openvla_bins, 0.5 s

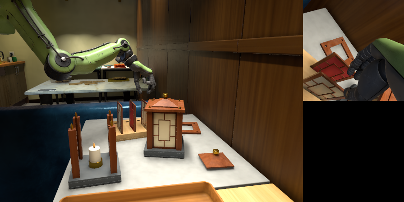R -32 -46 989, 6 100 -3, 94 -5 34, 23, tips 15 27 124, 24 66 125, 6 65 125, -10 40 66. Base. Camera 402, 0 -97 -25

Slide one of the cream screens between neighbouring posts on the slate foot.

129 165 137 128 128 128 61 128 128 128 128 128 128 128 128 128 128 128 128 128 128 128
